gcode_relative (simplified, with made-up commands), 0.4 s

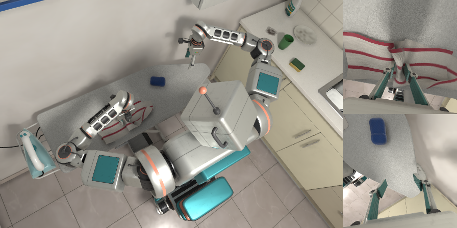R 560 -270 1028, 0 0 -100, 93 -37 0, 87. L 423 227 900, 1 0 -100, 6 -100 0, 30. Camera -42 426 2141, 28 -34 -90, -50 -85 17

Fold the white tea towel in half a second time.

T2 G91 G1 X-0.7 Y0.7 Z1.7 A0.1 B0.2 C0.0 S10.3
